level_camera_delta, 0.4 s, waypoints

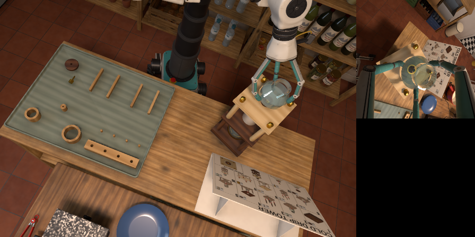R 407 671 393, 28 90 -33, -31 -24 -92, 85, tips 0 -47 199, 42 26 200, -43 26 199. Base. Camera 1037, 13 91 39, 99 -15 0

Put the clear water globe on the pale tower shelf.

R500519500500500500485t500517498i489492499m515487498 B500500500
